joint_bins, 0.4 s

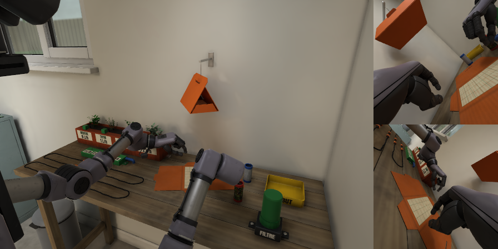R joints 39 -12 92 27 -82 -51, 674 -74 67, 43 17 -89, 46 80 37, 3, tips 15 33 125, 22 59 125, 5 44 74, -11 40 66, -27 37 59. L joints 59 2 47 68 -57 -71, 796 106 68, 49 -48 -73, -40 62 -68, 3, tips 15 -34 124, 22 -59 125, 5 -44 75, -11 -40 66, -27 -37 59. Torso joints 492. Base. Camera 34 -374 549, 80 48 -36, 51 -86 -2

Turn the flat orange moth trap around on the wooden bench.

121 128 117 128 144 118 8 128 128 128 128 128 128 128 128 128 128 128 128 128 128 128 130 128 104 142 137 102 8 128 128 128 128 128 128 128 128 128 128 128 128 128 128 128 128 128 128 128
